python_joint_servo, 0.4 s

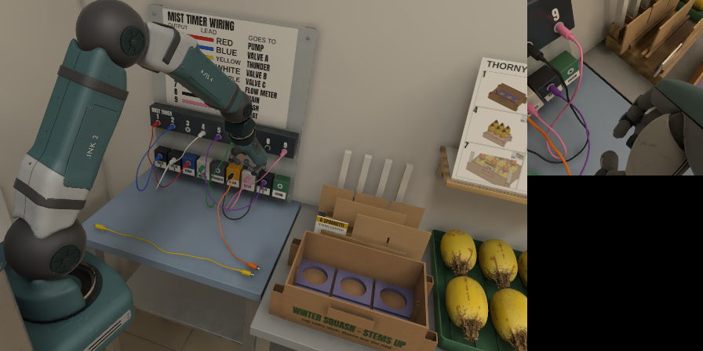R joints 6 22 107 30 68, 609 -19 228, 14 55 -83, 42 -79 -45, 9, tips 17 30 106, 18 64 108, 6 43 74. Torso joints 705. Camera -190 -500 779, 76 39 -52, 50 -86 9
arm.servo_j([0.103, 0.384, 1.862, 0.523, 1.184])
arm.gripper.move(0.009)
arm.move_thumb(0.017, 0.030, 0.106)
arm.move_index(0.018, 0.064, 0.108)
arm.move_middle(0.006, 0.043, 0.074)
torso.move(0.705)

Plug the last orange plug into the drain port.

arm.servo_j([0.164, 0.383, 1.975, 0.385, 0.827])
arm.move_thumb(0.017, 0.029, 0.106)
arm.move_middle(0.006, 0.044, 0.074)
